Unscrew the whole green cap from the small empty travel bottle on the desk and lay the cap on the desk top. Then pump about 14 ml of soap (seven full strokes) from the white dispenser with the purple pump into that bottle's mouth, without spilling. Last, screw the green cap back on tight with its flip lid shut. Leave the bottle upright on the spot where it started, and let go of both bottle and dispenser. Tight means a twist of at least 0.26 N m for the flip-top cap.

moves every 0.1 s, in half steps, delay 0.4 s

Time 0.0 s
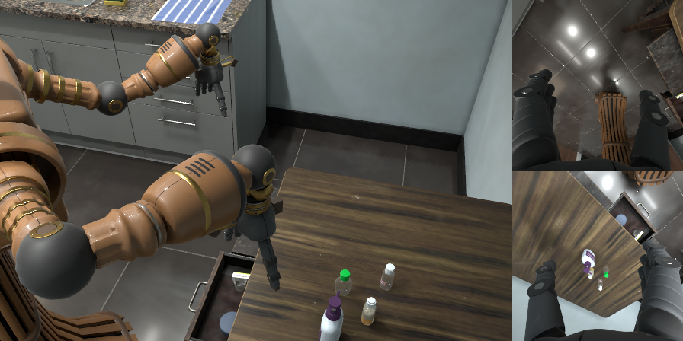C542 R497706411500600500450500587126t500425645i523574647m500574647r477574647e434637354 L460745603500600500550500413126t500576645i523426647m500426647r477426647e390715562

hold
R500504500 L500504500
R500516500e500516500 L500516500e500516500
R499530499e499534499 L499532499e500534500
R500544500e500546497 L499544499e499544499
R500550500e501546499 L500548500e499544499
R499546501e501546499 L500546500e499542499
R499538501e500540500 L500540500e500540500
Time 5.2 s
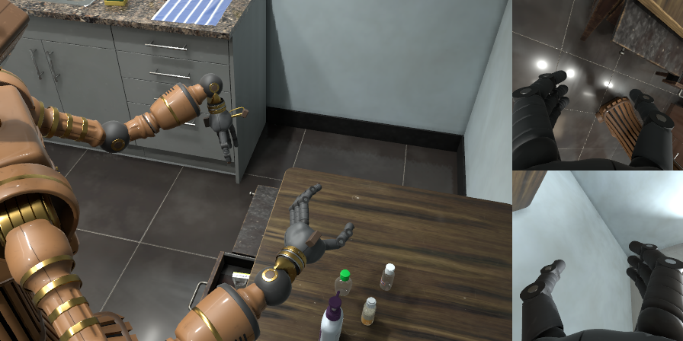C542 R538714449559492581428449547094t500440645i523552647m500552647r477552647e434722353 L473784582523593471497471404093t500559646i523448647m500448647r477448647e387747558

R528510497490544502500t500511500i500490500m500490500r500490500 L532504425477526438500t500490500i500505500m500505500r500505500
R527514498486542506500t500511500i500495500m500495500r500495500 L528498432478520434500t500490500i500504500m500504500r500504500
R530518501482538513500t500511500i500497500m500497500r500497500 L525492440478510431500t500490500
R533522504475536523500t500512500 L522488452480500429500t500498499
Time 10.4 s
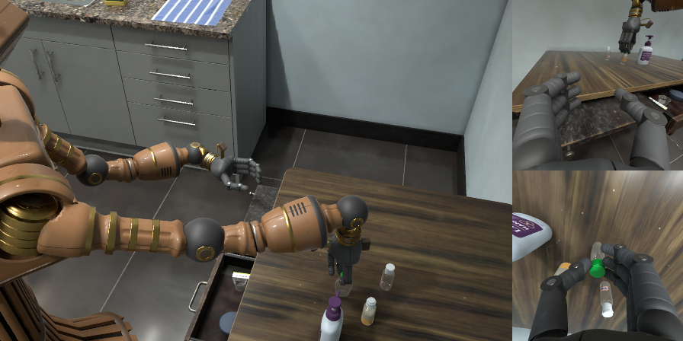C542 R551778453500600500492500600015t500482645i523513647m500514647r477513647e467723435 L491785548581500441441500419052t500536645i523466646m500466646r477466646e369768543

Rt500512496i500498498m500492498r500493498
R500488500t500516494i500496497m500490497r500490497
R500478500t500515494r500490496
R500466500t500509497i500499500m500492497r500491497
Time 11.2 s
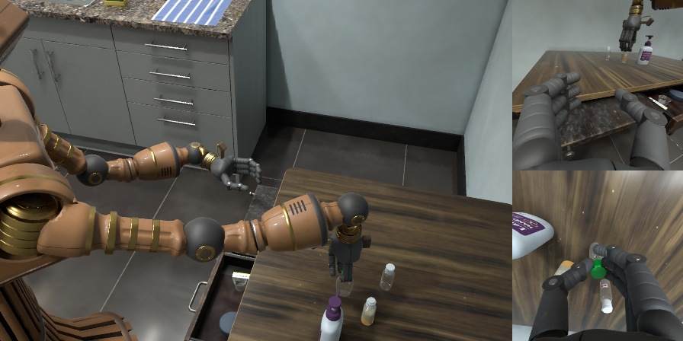C542 R551775453500600500492500600010t500485644i523503644m500513647r477512647e467722435 L491785548581500441441500419052t500536645i523466646m500466646r477466646e369768543

R500496500
hold
hold
R500500508501510499500
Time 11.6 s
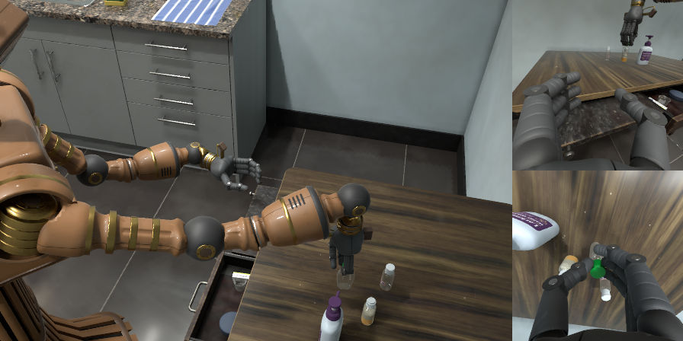C542 R551768453500600500492500600011t500485645i523504645m500513647r477512648e468721435 L491785548581500441441500419052t500536645i523466646m500466646r477466646e369768543

R503502520503522497500
R505504532503534494500
R508504544504546493500
R508504552506556491500t500510496r500490496
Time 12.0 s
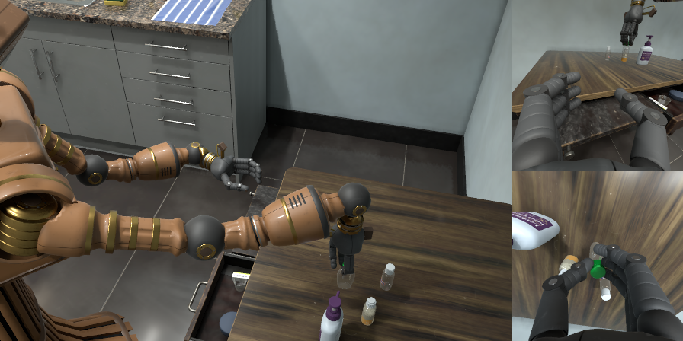C542 R551768453500600500493500600011t500485645i523504645m500513647r477512648e468720435 L491785548581500441441500419052t500536645i523466646m500466646r477466646e369768543

R508502558508562491500t500511496i500499500m500491497
R505504561510564493500t500512495i500499499r500489495
R502502561511564494500t500513495i500498499m500490496r500488495
R499502561511564494500
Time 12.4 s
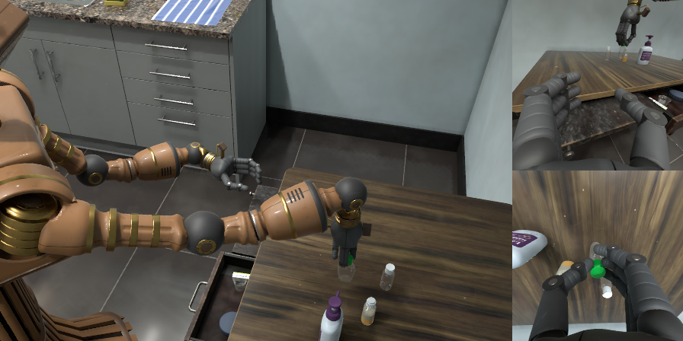C542 R553769461505600502523497597011t500485645i523504645m500513647r477512648e467720438 L491785548581500441441500419052t500536645i523466646m500466646r477466646e369768543

R498502559513564496500
R495502559513562498500
R492502559514562500500
R489500560514562500500
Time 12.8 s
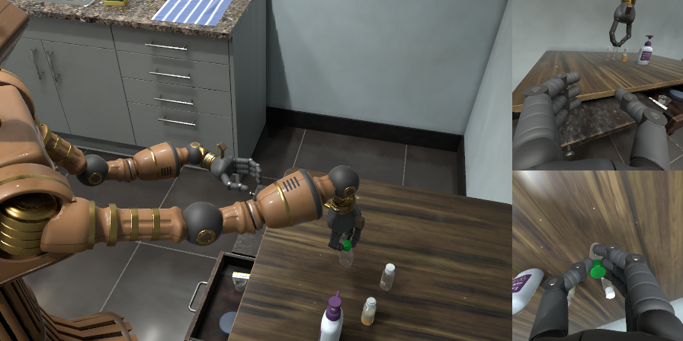C542 R554770475512599505566488574010t500485645i523502644m500513647r477511647e466720444 L491785548581500441441500419052t500536645i523466646m500466646r477466646e369768543

R486500557513562501500
R484500557513562504500
R481500554514564506500
R475500554513562507500
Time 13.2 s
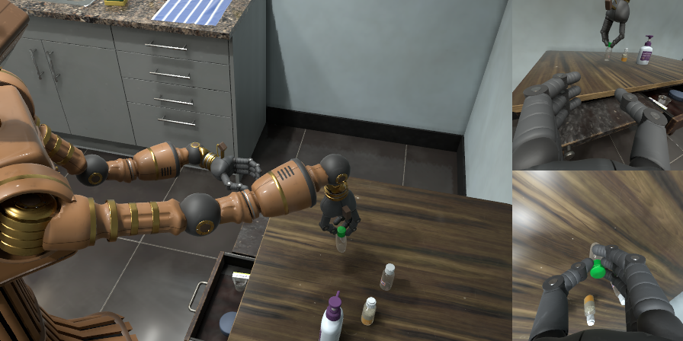C542 R553771487515598508591483539010t500485645i523502644m500513647r477511647e464719451 L491785548581500441441500419052t500536645i523466646m500466646r477466646e369768543

R474502553511562508500
R472502551511562508500
R467502548510562510500
R462502547509562511500
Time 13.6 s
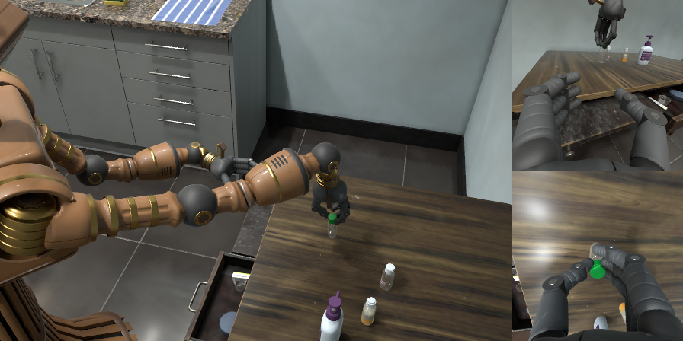C542 R549771501517598510598485484010t500485645i523502644m500513647r477511647e462718457 L491785548581500441441500419052t500536645i523466646m500466646r477466646e369768543

R461500546507562513500
R458500543504562513500
R457500541503562514500
R455500540502564513500
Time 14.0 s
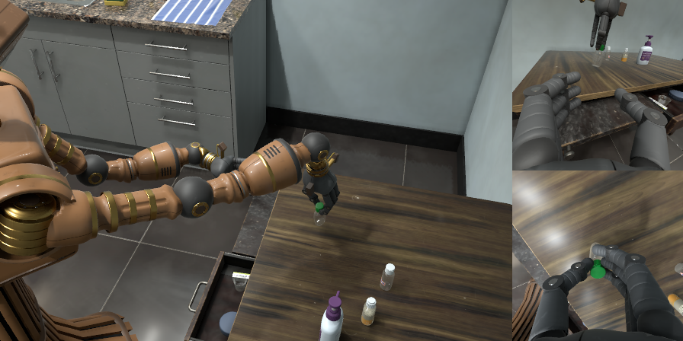C542 R542772512514598510580495440010t500485645i523502644m500513647r477511647e459718463 L491785548581500441441500419052t500536645i523466646m500466646r477466646e369768543

R452498537499564513500
R449500534497562514500
R449496532496562513500
R448496530494562511500
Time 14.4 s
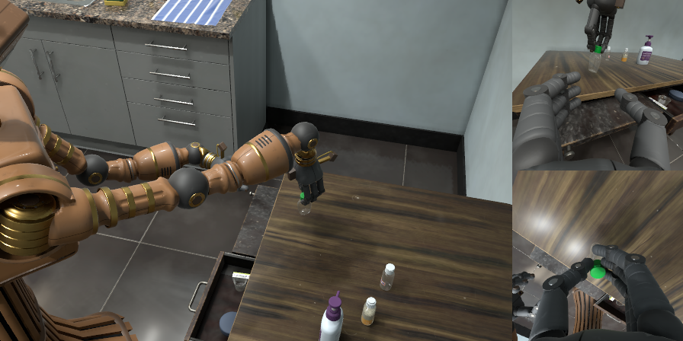C542 R533772522509599508543503410010t500485645i523502644m500513647r477511647e456716469 L491785548581500441441500419052t500536645i523466646m500466646r477466646e369768543

R447498529493562510500
R449498526492558509500
R456496522492550509500
R466494514493538507500
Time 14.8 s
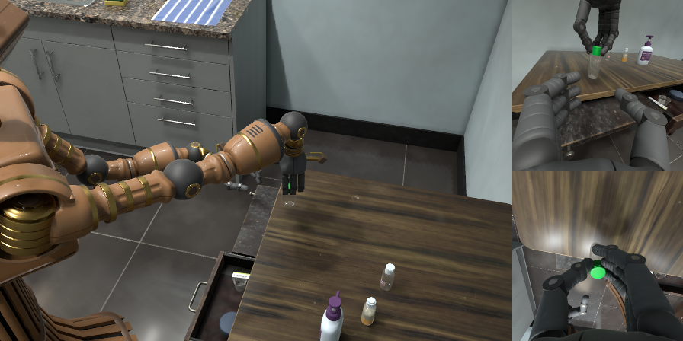C542 R521772529502600503495503400010t500485645i523502644m500513647r477511647e453714475 L491785548581500441441500419052t500536645i523466646m500466646r477466646e369768543

R476496510494526503500
R489498503496514501500
hold
hold
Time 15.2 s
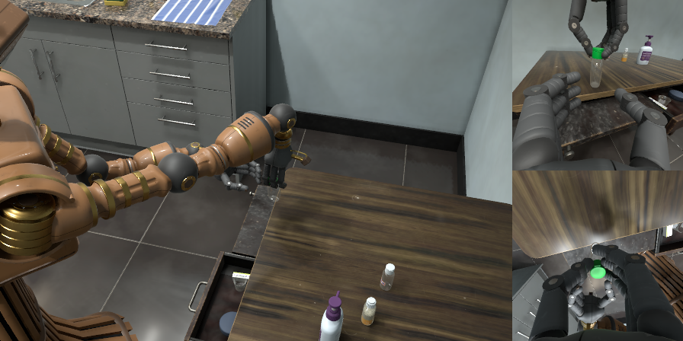C542 R511771535495600497455495411010t500485645i523502644m500513647r477511647e449713480 L491785548581500441441500419052t500536645i523466646m500466646r477466646e369768543

hold
L507498496
L515498490t500496500i500504500m500504500r500504500
L525498483t500495500i500505500m500505500r500505500
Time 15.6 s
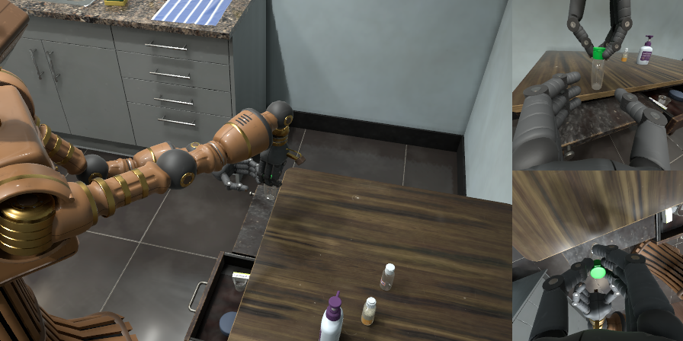C542 R509771536494600495447493415010t500485645i523502644m500513647r477511647e448712481 L491785548581500441441500419052t500536645i523466646m500466646r477466646e369768543

L532500478t500495500i500505500m500505500r500505500
L537500474i500501500m500501500r500501500
L537498474t500487497i500506499m500506499r500506499
L531498477500500500500t500495499i500503500m500503500r500503500
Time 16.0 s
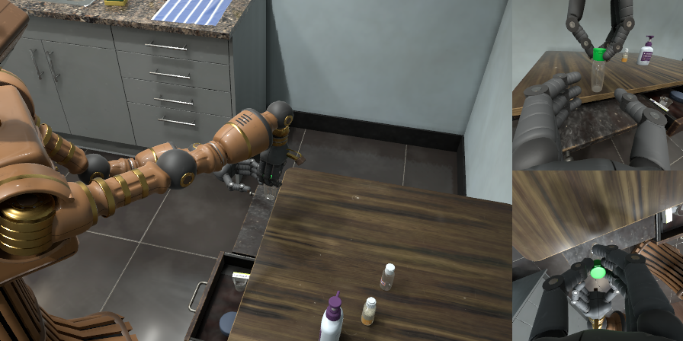C542 R509771535494600495448493415010t500485645i523502644m500513647r477511647e448712481 L493785547581500441441500419049t500534645i523468647m500468647r477468647e371767543

L525498480t500487497i500508499m500508499r500508499
L517498486t500504501i500499500m500499500r500499500
L508500491t500500501i500502500m500502500r500502500
Rt500510496i500501500m500492497 L504500496t500503502i500503501m500503501r500503501
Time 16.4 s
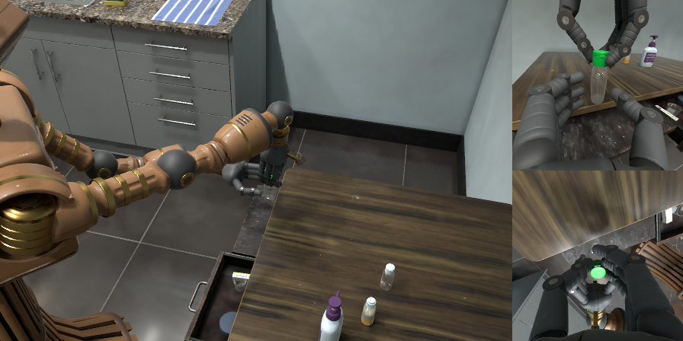C542 R509771535494600495448493415010t500485645i523502644m500513647r477511647e448712481 L501785541581500441441500419036t500526644i523473646m500473646r477473646e378763542

L501500499t500502501
L500500500i500504500m500504500r500504500
Li500505500m500505500r500505500
L500498500i500505500m500505500r500505500
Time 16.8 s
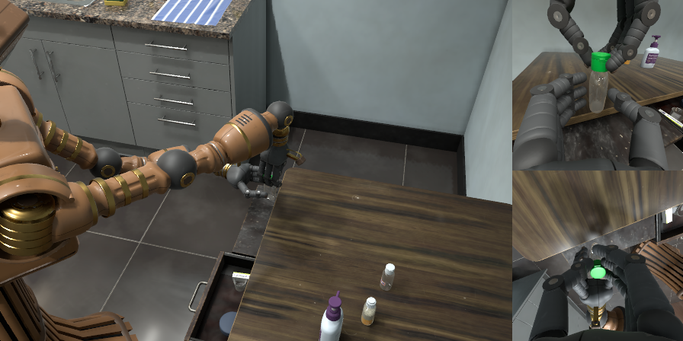C542 R509771535494600495448493415010t500485645i523502644m500513647r477511647e448712481 L505785538581500441441500419031t500525644i523476646m500476646r477476646e382760541

Li500505500m500505500r500505500
Li500505500m500506500r500505500
Li500501500m500501500r500505500
Lr500505500
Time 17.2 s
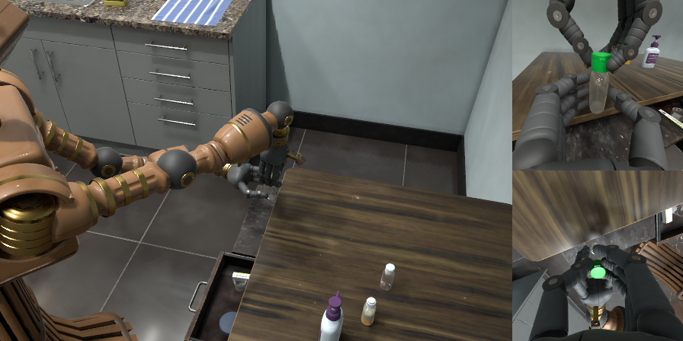C542 R509771535494600495448493415010t500485645i523502644m500513647r477511647e448712481 L505785538581500441441500419027t500526645i523481647m500481647r477481647e382759541

Lr500506500
Lt500493498i500505498m500505498r500503498
Lt500481494i500511496m500511496r500508496
R500500500501500499500t500508497m500494498r500491496 Lt500471488i500516494m500516494r500514493
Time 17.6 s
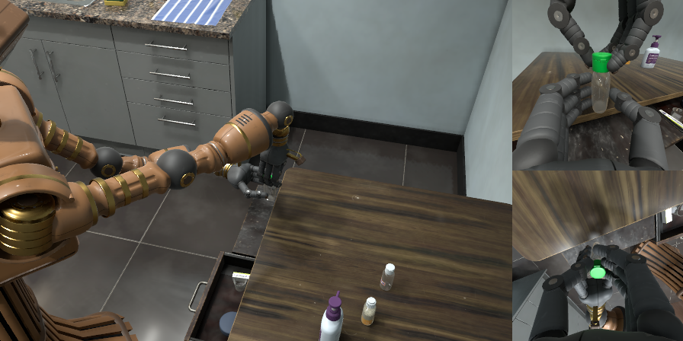C542 R509771535494600495448492415010t500485645i523502644m500513647r477511647e448712481 L505785538581500441441500419025t500526645i523483647m500484647r477486647e382759541

R500498500503500497500t500503499m500498499r500497499 Lt500470486i500517493m500517493r500516493
R500498500503500497500t500499500i500501500m500501500r500501500 Li500518493m500517493r500517493
R497498500503500497500t500498500i500502500m500502500r500502500
R497500500503500494500t500497500i500504500m500503500r500503500
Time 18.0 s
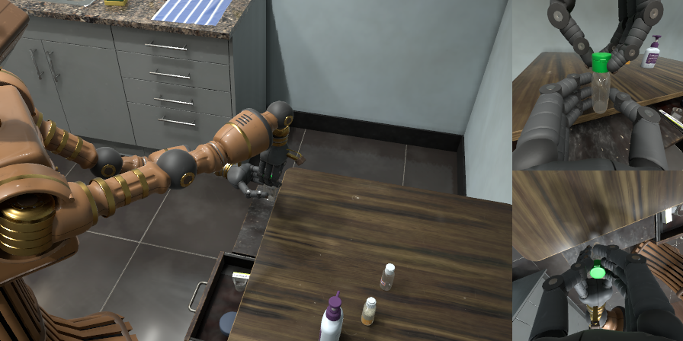C542 R509771535494600495448493415010t500485645i523502644m500513647r477511647e448712481 L505785538581500441441500419021t500524645i523485646m500486646r477488646e382759541

R500502500503500494500t500496500i500505501m500504500r500504500
R500500500503498497500t500489499i500517502m500510499r500513499
R500500500503496497500t500492499i500516502r500513499
R499500499503498497500t500496500i500513502m500505500r500508500
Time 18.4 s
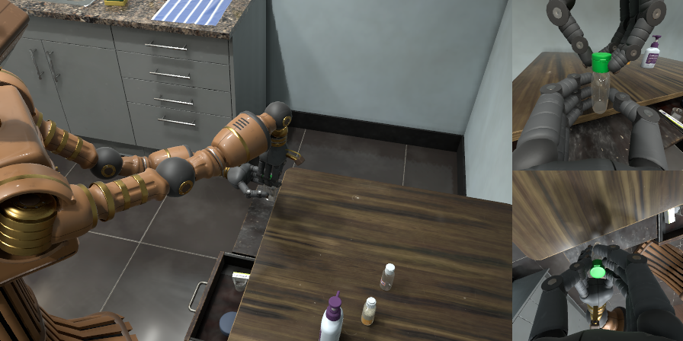C542 R509771536496600498447496415015t500482645i523504644m500515647r477513647e447718481 L505785538581500441441500419020t500523644i523485646m500486646r477488646e382759541

R497500500i500507501r500501500
R499500501501500499500
hold
hold
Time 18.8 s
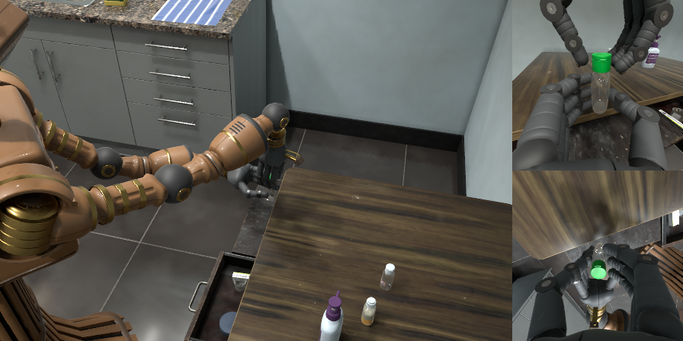C542 R509771536499600500449499414032t500474645i523519646m500524646r477525647e445723480 L505785538581500441441500419020t500523644i523485646m500486646r477488646e382759541

Rt500505500i500496500m500495500r500496500
R497498500i500495500m500494500r500495500
Rt500506500i500495500m500494500r500495500
R499500501t500506500i500495500m500494500r500495500
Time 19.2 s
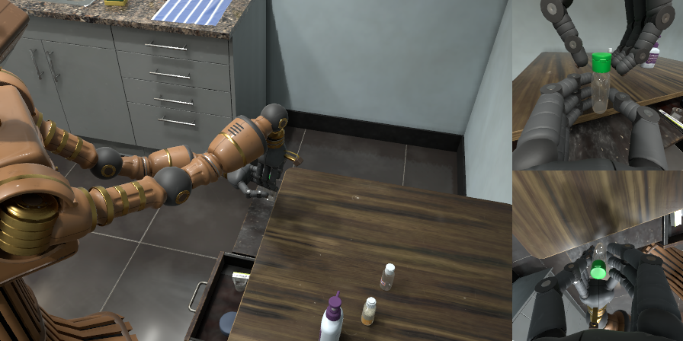C542 R509771536500600501449500414032t500474645i523523647m500524647r477525647e444725480 L505785538581500441441500419020t500523644i523485646m500486646r477488646e382759541

Rt500505500i500495500m500494500r500495500
Rt500506500i500495500m500494500r500495500
Rt500506500i500495500m500499499r500495500
Rt500500499i500495500r500495500
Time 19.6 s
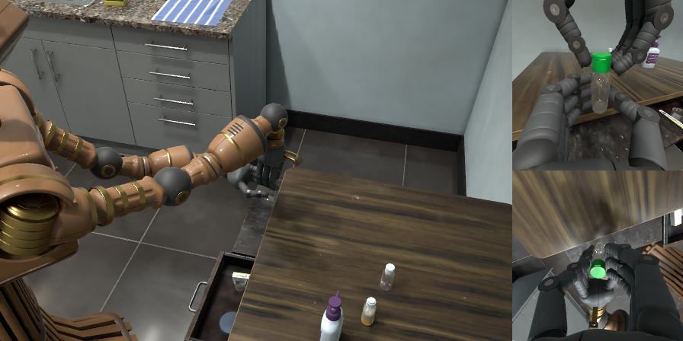C542 R508771536500600500449500414021t500479645i523519647m500518647r477520647e444725480 L505785538581500441441500419020t500523644i523485646m500486646r477488646e382759541

Ri500495500r500497500
Ri500495500r500500499
R501498501i500495500
Ri500497500r500499500
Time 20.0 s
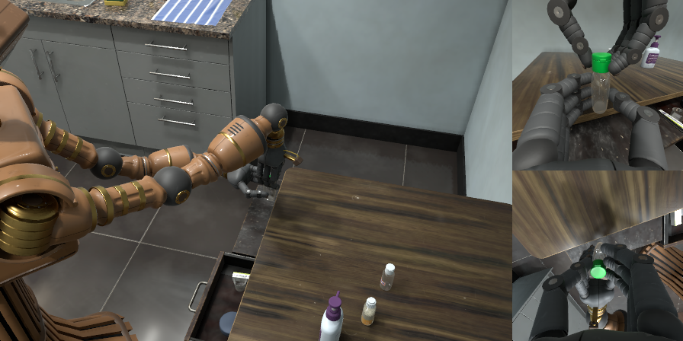C542 R508771536500600500449500414015t500484646i523513647m500517647r477515647e444725480 L505785538581500441441500419020t500523644i523485646m500486646r477488647e382759541

Rt500511496i500495498m500493498r500492498
Rt500522490i500491495m500487495r500486495
Rt500529484i500487492m500483493r500482492
Rt500521490i500493496m500486495r500485494
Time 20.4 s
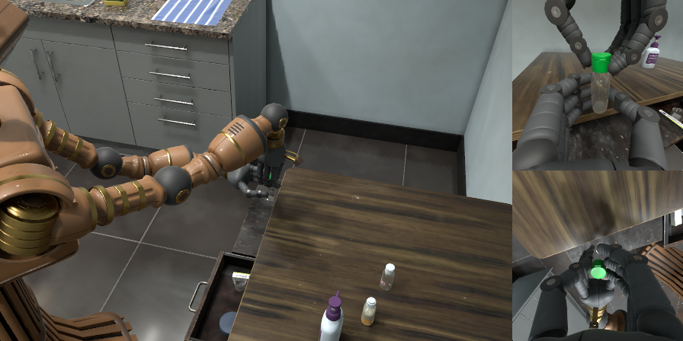C542 R508771536500600500449500414017t500482645i523507647m500517647r477515647e444724480 L505785538581500441441500419020t500523644i523485647m500486646r477488646e382759541

Rt500517491i500498499
Rt500519490i500500501m500485494r500482492
Rr500482493
Rt500515493i500501501m500487495r500484494
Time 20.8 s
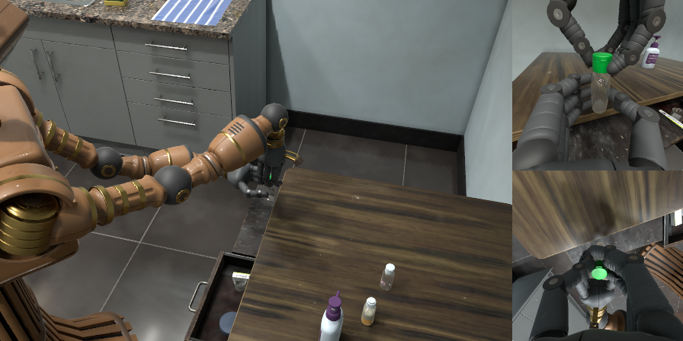C542 R508772536500600500449500414009t500488643i523496641m500515646r477514647e444724480 L505785538581500441441500419020t500523644i523486646m500486646r477488647e382759541

R499496501t500518491i500499500m500485495r500482493
Rt500517491i500501500m500486495r500483493
Rt500516492m500487495r500484493
R500496500
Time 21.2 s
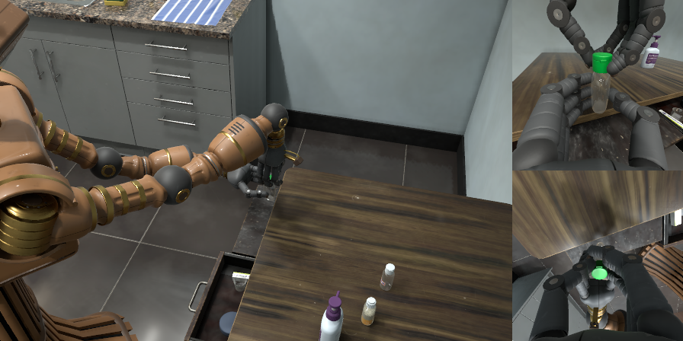C542 R508772536500600500449500414010t500488643i523496641m500515646r477514647e444724480 L505785538581500441441500419020t500523644i523486646m500486646r477488647e382759541

hold
hold
R500496503500490500500
R500496503500480500500
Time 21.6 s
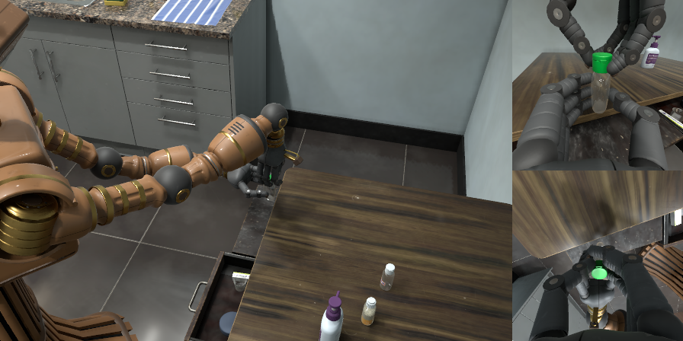C542 R508771536500600500449500414010t500488643i523497641m500515646r477514647e444724480 L505785538581500441441500419020t500523644i523486646m500486646r477488647e382759541

R500496503501472499500t500517492m500486495r500483493
R501498504501466499500t500520490i500498500m500485494r500482493
R500498506500460500500t500522488i500497499m500483493r500480492
R500496506500458500500t500523487i500496498m500482493r500480491
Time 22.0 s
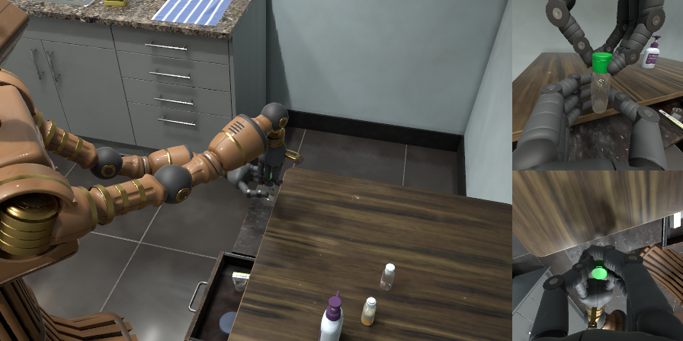C542 R508771536499600500453500411010t500488643i523497641m500515646r477514647e444723480 L505785538581500441441500419020t500523644i523485646m500486646r477488647e382759541

R500496506501458499500
R500496506501458499500m500481492 L499500499
R500496506501458499500
R500496506501456499500
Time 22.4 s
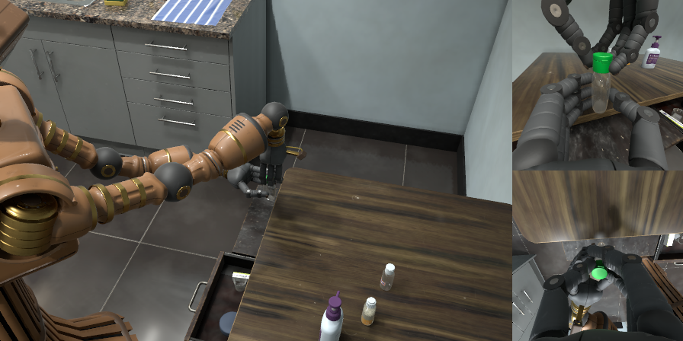C542 R509771537499600500479500402010t500488643i523495641m500515647r477514647e445722481 L505785539581500442442500419019t500523644i523486646m500486646r477488647e382759541

R500496506501456499500 Li500515495m500515495r500515494
R500496506501456499500
R499496504501456499500
R497496506501458499500
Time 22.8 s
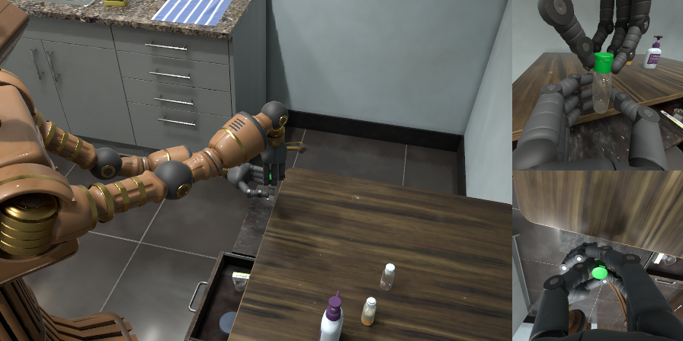C542 R508771538499600500510500400010t500488643i523493640m500516647r477513647e445721481 L505785539582500442442500418020t500524645i523487645m500487645r477489646e382760541

R496496504500462500500 Li500516493m500517493r500517492
R497496503500468500500
R497496503501482499500
Rr500478490
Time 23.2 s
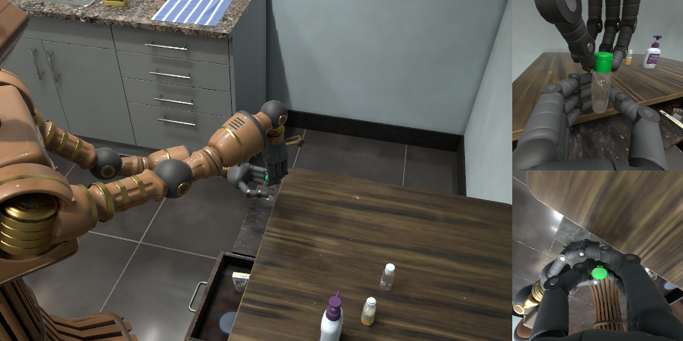C542 R508771539500600500541500409009t500489643i523493640m500515647r477514647e445720482 L505785539581500442442500419019t500523644i523486646m500486646r477488647e382760541

hold
hold
R497496503501478501500
R494496503501454501500
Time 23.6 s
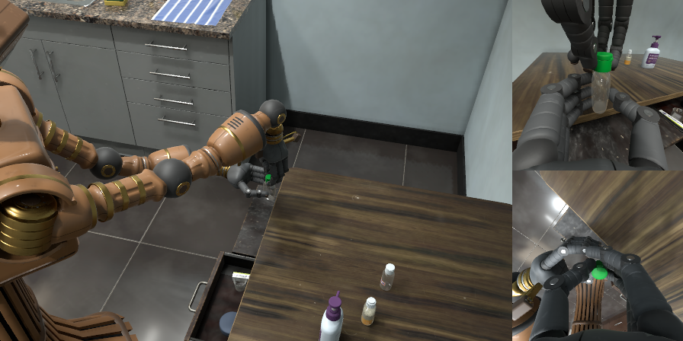C542 R508771539500600499558499418009t500489643i523493640m500515647r477514647e444720482 L505785539581500441441500419019t500523644i523486646m500486646r477488647e382759541

R493496504500434500500
R490496504500416500500
R489496503500406500500
R489496500500402500500
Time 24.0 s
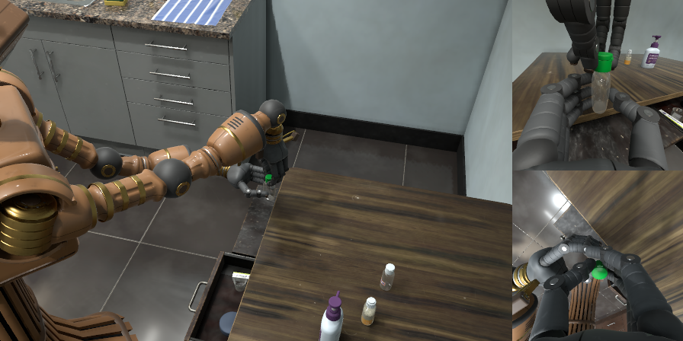C542 R507771540500600499567500426009t500489643i523493640m500515647r477514647e444720482 L505785539581500441441500419019t500523644i523486646m500486646r477488647e382759541

R489496500501400501500
R489496497501402501500t500521488
R490496496500404500500
R491496494500404500500
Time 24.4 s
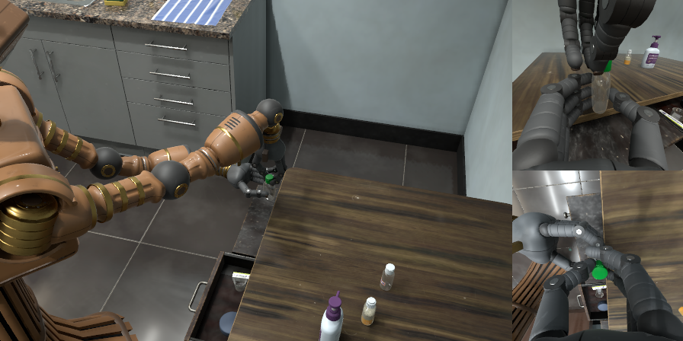C542 R506771540501600499598499482008t500489643i523493640m500515647r477514647e443722483 L505785539581500441441500419019t500523644i523486646m500486646r477488646e382759541

R493496493500410500500
R494496492500422500500
R497496494500442500500
R499496496499460501500
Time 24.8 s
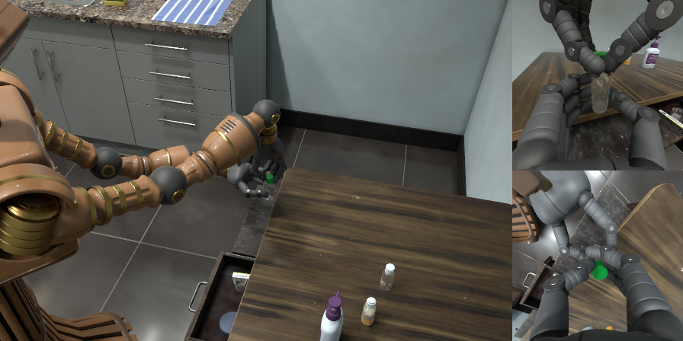C542 R504771540501600500584499554008t500489643i523493640m500514646r477514647e441726482 L505785539581500441441500419019t500523644i523486646m500486646r477488646e382759541

R497496497499476501500
R499496499
hold
hold
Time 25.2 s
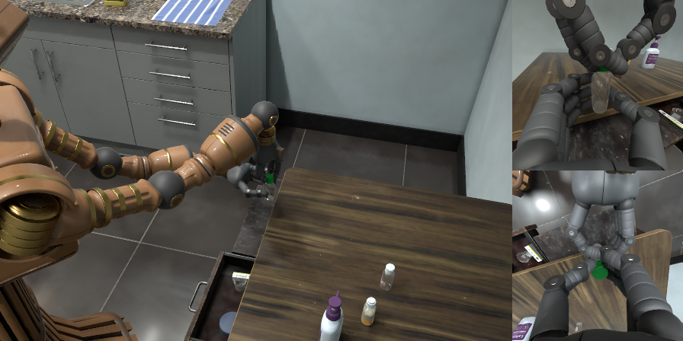C542 R503771538501600501545499589008t500489643i523493640m500514646r477514647e439730482 L505785539581500441441500419019t500523644i523486646m500486646r477488646e382759541

Rt500511495m500491496r500488495
Rt500501500m500499500r500499500
R500496500t500499500i500502500m500501500r500501500
R501496501t500498500i500503501m500502500r500502500
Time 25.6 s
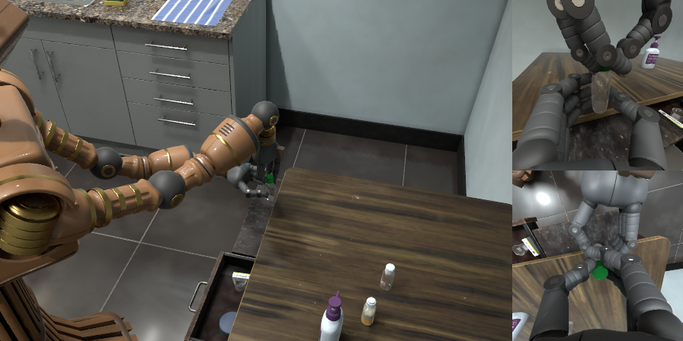C542 R503771538500600500538499592008t500489643i523493640m500514646r477514647e440729482 L505785539581500441441500419019t500523644i523486646m500486646r477488646e382759541

R501496501500504500500t500497499i500505500m500503499r500503499
R501496501500510500500t500492500i500515503m500508499r500507499
R503498503500526500500t500487500i500519504r500509499
R503498503500544500500t500488501i500522505m500505500r500506500
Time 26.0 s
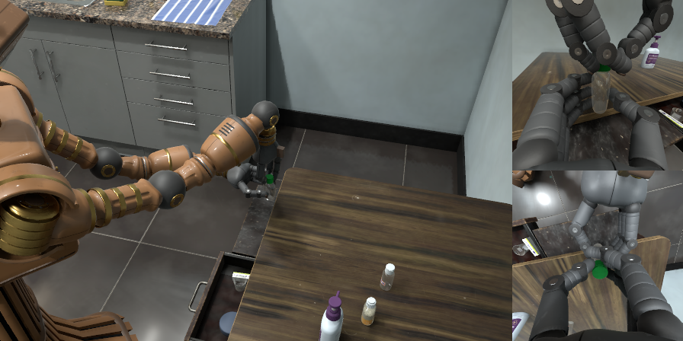C542 R503771538500600500539500592012t500486644i523494640m500516647r477516648e440729482 L505785539581500441441500419019t500523644i523486646m500486646r477488646e382759541

R503498503500568500500t500495501i500516504r500502500
R504500504500588500500i500510503
R506500506500596500500i500505501
R507500504500598500500i500503500
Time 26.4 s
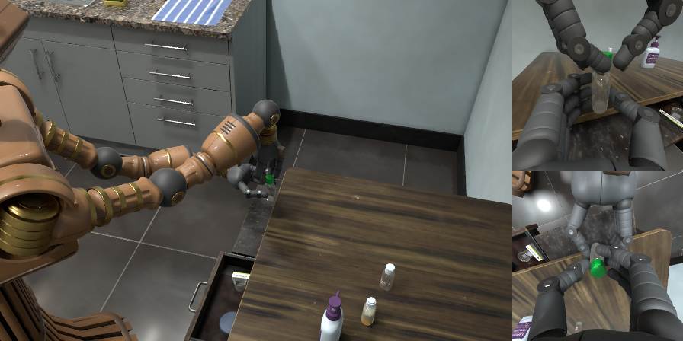C542 R503770539500600500552500585028t500477644i523509643m500523646r477523646e440728482 L505785538581500441441500419019t500523644i523486646m500486646r477488646e382759541

R507498501500598500500i500502500
R508498500500598500500
R508498500501598499500
R506500497501598499500
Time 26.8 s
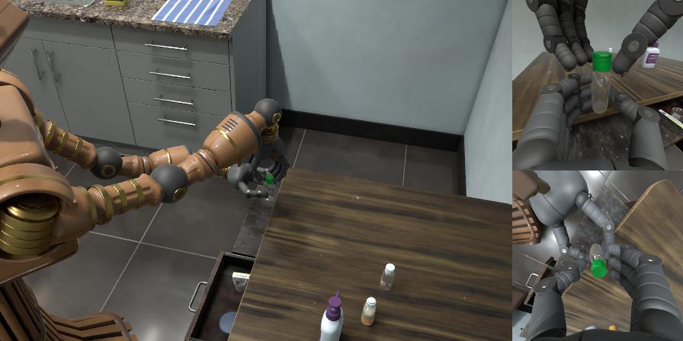C542 R505770540500600500594500535032t500474645i523522646m500524646r477524646e442725482 L505785538581500441441500419019t500523644i523486646m500486646r477488646e382759541

R504500496500598500500
R506498494500598500500 Li500517493m500518492r500516493
R506498494500598500500
R504500493500598500500
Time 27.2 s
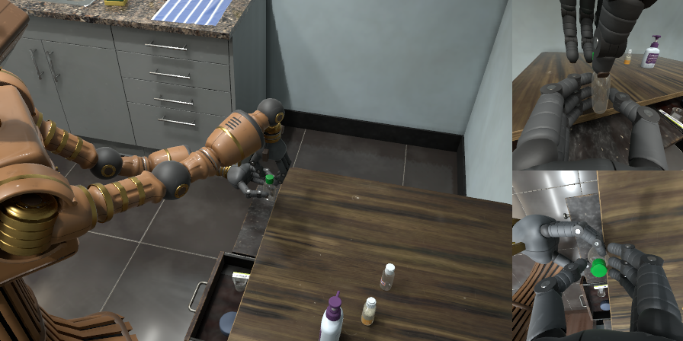C542 R506770540500600500592500461032t500474645i523524646m500524646r477524646e443722482 L505785538581500441441500419019t500523644i523486646m500486646r477488646e382759541

R503500491500598500500
R500498492500596500500
R499498493500588500500
R499500493500578500500
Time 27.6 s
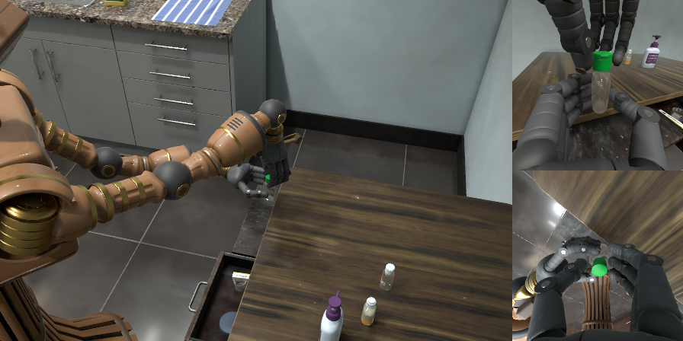C542 R508770539500600500548500412032t500474645i523524646m500524646r477524646e444721482 L505785538581500441441500419019t500523644i523486646m500486646r477488646e382759541

R500500494500558500500
R499498496500538500500
R499498499500518500500
hold
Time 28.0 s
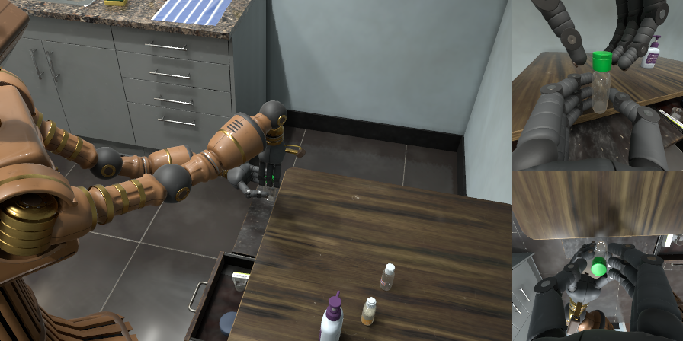C542 R508770537500600500471500404032t500474645i523524646m500524646r477524646e444723481 L505785538581500441441500419019t500523644i523486646m500486646r477488646e382759541

hold
R499500499500500500500
hold
hold
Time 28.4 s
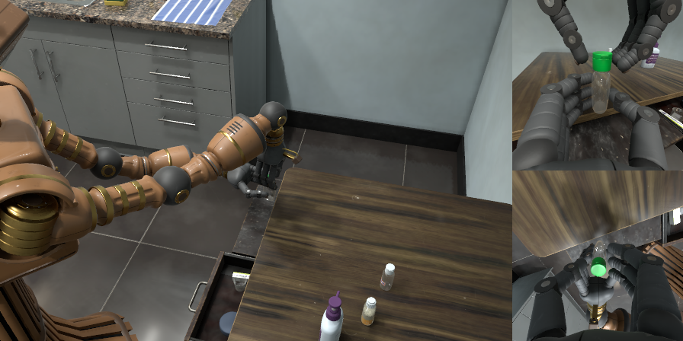C542 R508770536500600500448500414032t500474645i523524646m500524646r477524646e444725480 L505785538581500441441500419019t500523644i523486646m500486646r477488646e382759541

hold
hold
hold
hold
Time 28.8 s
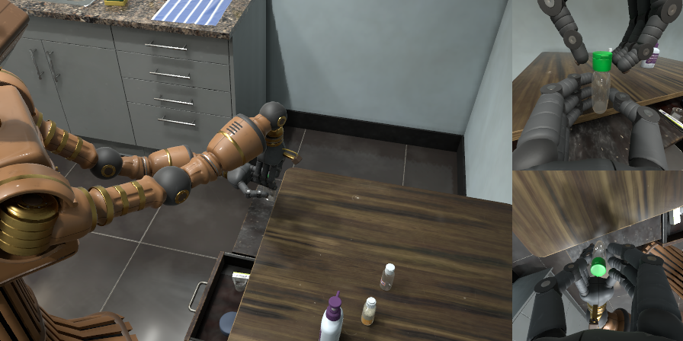C542 R508770536500600500448500414032t500474645i523524646m500524646r477524646e444725480 L505785538581500441441500419019t500523644i523486646m500486646r477488646e382759541

hold
R500500497501500499500t500504500i500496500m500496500r500495500
R500500497503500497500
R500500497t500504500i500496500m500496500r500495500
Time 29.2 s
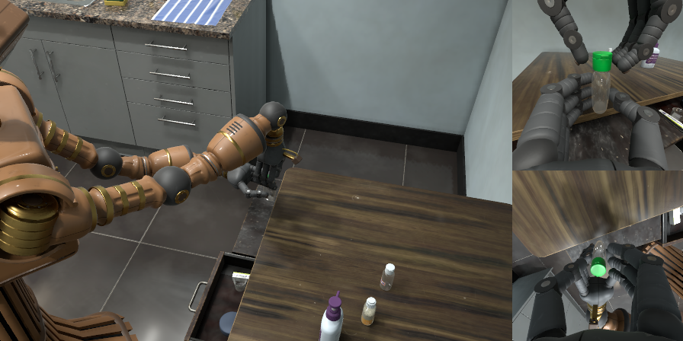C542 R508770536500600500448500414032t500474645i523524646m500524646r477524646e444725480 L505785538581500441441500419019t500523644i523486646m500486646r477488646e382759541

Rt500504500i500496500m500496500r500495500
Rt500504500i500496500m500496500r500495500
Rt500504500i500496500m500496500r500495500
Rt500504500i500496500m500496500r500495500
